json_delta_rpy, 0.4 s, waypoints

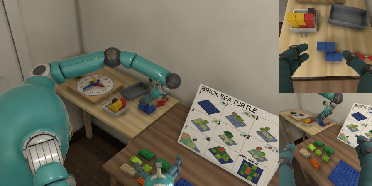R 444 -342 225, 30 91 -28, 95 -28 13, 126, tips 0 -75 146, 12 74 147, -12 74 147. L 578 171 103, -31 56 -77, 87 49 1, 72, tips 0 45 145, 12 -44 147, -12 -44 147. Base. Camera 182 -974 1013, 24 78 -58, 96 -29 1

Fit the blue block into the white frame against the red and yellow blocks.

{"right": {"position": {"x": -0.1, "y": 0.1, "z": 0.0}}, "left": {"position": {"x": -8.5, "y": 18.9, "z": -41.1}, "rotation": {"roll": 0.5, "pitch": -0.2, "yaw": -0.4}, "thumb": {"thumb_x": 0.0, "thumb_y": -0.2, "thumb_z": -0.1}, "index": {"index_x": 0.0, "index_y": -0.2, "index_z": 0.0}, "middle": {"middle_x": 0.0, "middle_y": 0.3, "middle_z": -0.2}}}
